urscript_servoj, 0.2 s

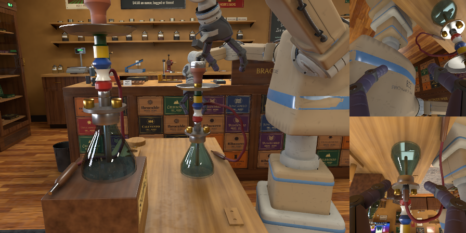R joints 100 44 -108 84 -55 45 -53, 411 -196 219, -19 66 -73, -97 -25 3, 56, tips 0 -37 146, 0 36 147. L joints 134 51 -93 117 -69 63 -31, 253 180 433, -29 -49 -82, 86 -51 0, 68, tips 0 42 146, 0 -42 146. Torso joints 437. Base. Camera 221 937 462, 24 -95 -22, -97 -24 -1
servoj([1.7519, 0.7638, -1.8889, 1.4676, -0.9540, 0.7928, -0.9185]) # right
rq_move(143) # right
set_thumb([0.000, -0.037, 0.146]) # right
set_index([0.000, 0.036, 0.147]) # right
servoj([2.3435, 0.8827, -1.6160, 2.0405, -1.2118, 1.0973, -0.5331]) # left
rq_move(118) # left
set_thumb([0.000, 0.042, 0.146]) # left
set_index([0.000, -0.042, 0.146]) # left
set_torso([0.437])
set_base([0.000, 0.000, 0.0000])

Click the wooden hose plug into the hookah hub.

servoj([1.7609, 0.7595, -1.9040, 1.4446, -0.9646, 0.8106, -0.9400]) # right
rq_move(142) # right
set_index([0.000, 0.036, 0.146]) # right
set_base([0.000, 0.000, -0.0003])
